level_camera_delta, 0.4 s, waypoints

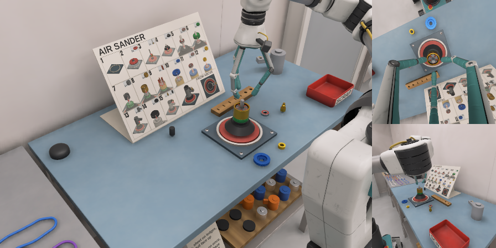R 161 542 839, -2 100 -3, -98 -2 19, 45, tips 0 -29 200, 25 14 200, -25 14 200. Base. Camera 705, -1 62 79, 100 1 0

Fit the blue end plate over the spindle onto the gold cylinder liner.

R537542412501555497516t500493500i507504500m493504500
